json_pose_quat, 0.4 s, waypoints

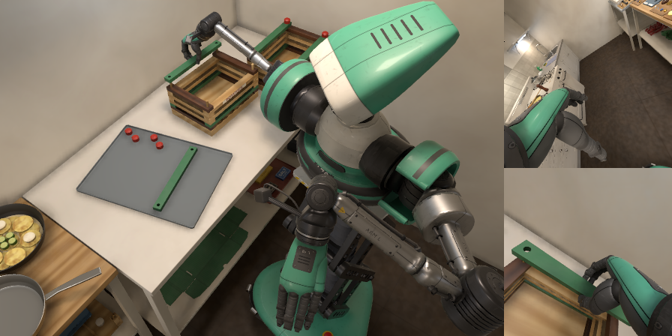R -62 -829 193, 0 0 -100, 19 -98 0, 26, tips 15 26 124, 24 67 126, 6 66 125, -10 43 56, -20 38 57. L 409 198 451, 0 1 -100, -87 -50 0, 96, tips 15 12 123, 21 -106 124, 4 -106 125, -13 -107 122, -28 -104 102. Base. Camera 674 420 1244, -40 -49 -77, -76 65 -3
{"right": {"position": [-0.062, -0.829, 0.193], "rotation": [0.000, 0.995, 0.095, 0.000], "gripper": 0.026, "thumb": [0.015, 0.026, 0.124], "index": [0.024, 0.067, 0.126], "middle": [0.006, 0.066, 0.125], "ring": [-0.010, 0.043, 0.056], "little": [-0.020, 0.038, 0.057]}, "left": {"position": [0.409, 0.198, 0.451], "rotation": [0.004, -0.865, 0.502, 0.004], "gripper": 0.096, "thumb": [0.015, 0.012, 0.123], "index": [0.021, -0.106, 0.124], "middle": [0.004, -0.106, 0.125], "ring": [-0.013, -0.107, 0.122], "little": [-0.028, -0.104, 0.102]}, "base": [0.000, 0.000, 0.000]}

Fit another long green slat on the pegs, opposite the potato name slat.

{"right": {"position": [-0.061, -0.830, 0.186], "rotation": [-0.002, 0.995, 0.098, 0.003], "gripper": 0.011, "thumb": [0.015, 0.035, 0.123], "index": [0.023, 0.064, 0.125], "middle": [0.006, 0.063, 0.124], "little": [-0.019, 0.038, 0.057]}, "left": {"position": [0.409, 0.198, 0.450]}}
